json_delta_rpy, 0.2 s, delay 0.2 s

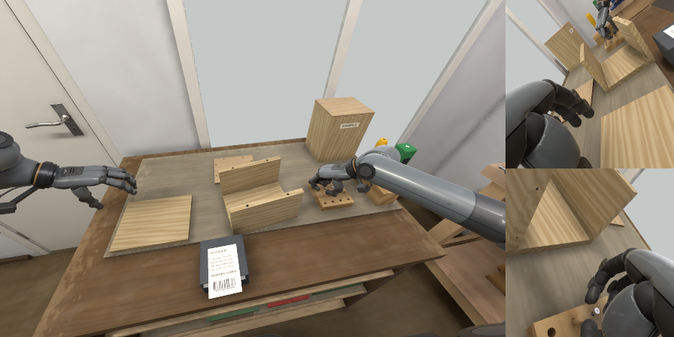R 527 -320 60, 0 0 -100, 74 68 0, 7, tips 17 30 107, 25 63 109, 6 44 75, -13 40 67. L 522 338 147, 9 -24 -97, -29 92 -26, 85, tips 17 4 123, 28 -97 125, 6 -98 125, -17 -97 122. Base. Head -8 43. Camera 132 -11 574, 73 -10 -68, -14 -99 0

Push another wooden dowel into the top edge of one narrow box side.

{"left": {"grip": 0.88}}
